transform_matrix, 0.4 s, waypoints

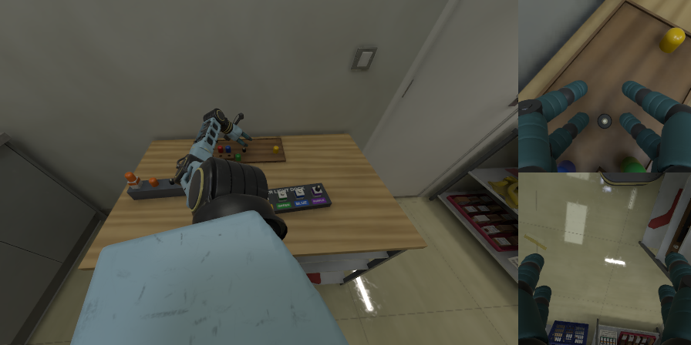R 411 -181 274, 0 0 -100, 0 100 0, 112, tips 19 -66 131, 19 66 131, -19 66 131, -19 -66 131. L 202 796 79, 59 25 -77, 39 -92 0, 32, tips 19 24 131, 19 -24 131, -19 -24 131, -19 24 131. Base. Head 74 47. Camera 73 78 618, 18 65 -74, 96 -27 0
right matrix: -1.000 0.000 -0.002 0.411 0.000 1.000 -0.001 -0.181 0.002 -0.001 -1.000 0.274; gripper: 0.112; thumb: 0.019 -0.066 0.131; index: 0.019 0.066 0.131; middle: -0.019 0.066 0.131; ring: -0.019 -0.066 0.131
left matrix: 0.708 0.387 0.590 0.202 0.295 -0.922 0.250 0.796 0.641 -0.002 -0.768 0.079; gripper: 0.032; thumb: 0.019 0.024 0.131; index: 0.019 -0.024 0.131; middle: -0.019 -0.024 0.131; ring: -0.019 0.024 0.131
base: 0.000 0.000 0.000
head: 1.295 0.825

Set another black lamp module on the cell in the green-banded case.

right matrix: -1.000 0.000 -0.001 0.411 0.000 1.000 0.000 -0.181 0.001 0.000 -1.000 0.273
left matrix: 0.708 0.387 0.591 0.202 0.296 -0.922 0.249 0.795 0.641 -0.002 -0.768 0.037; ring: -0.019 0.023 0.131
head: 1.292 0.824
